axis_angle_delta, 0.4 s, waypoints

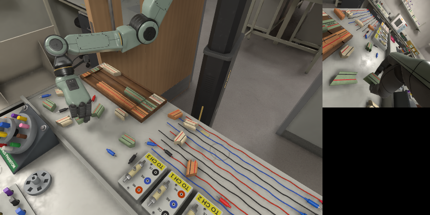R 250 550 62, 7 16 -98, -93 36 0, 15, tips 19 31 148, 21 80 150, 8 51 81, -13 49 72. Base. Camera -247 852 637, 31 -62 -72, -88 -48 3

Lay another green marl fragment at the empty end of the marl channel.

position: 3.5 -6.0 1.3; rotation: 0.01 0.00 -1.00 16.9; gripper: 0.1; thumb: 0.2 1.7 -0.4; index: 0.2 -1.6 -0.4; middle: 0.0 0.1 -0.5; ring: 0.0 0.2 -0.5
base: 0.0 0.0 0.0
